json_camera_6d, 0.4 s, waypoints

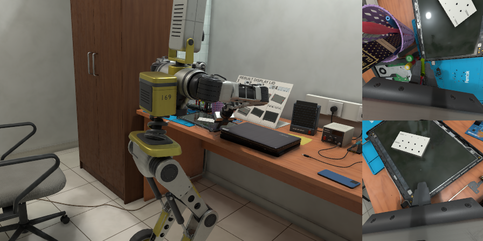R 218 34 1814, -23 55 80, 95 -4 30, 0. L 146 -159 2077, 10 94 33, -93 21 -29, 10. Base. Camera 1320, 4 -96 -29
{"right": {"position": [0.218, 0.034, 1.814], "rotation": [-0.195, -0.833, 0.518, 0.953, -0.036, 0.300], "gripper": 0.000}, "left": {"position": [0.146, -0.159, 2.077], "rotation": [0.344, 0.282, -0.895, -0.933, 0.207, -0.294], "gripper": 0.010}, "base": [0.000, 0.000, 0.000]}

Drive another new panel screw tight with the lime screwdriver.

{"right": {"position": [0.218, 0.036, 1.815], "rotation": [-0.194, -0.830, 0.522, 0.954, -0.035, 0.299], "gripper": 0.000}, "left": {"position": [0.146, -0.159, 2.077], "rotation": [0.965, -0.008, -0.261, -0.242, 0.347, -0.906], "gripper": 0.000}, "base": [0.000, 0.000, 0.000]}
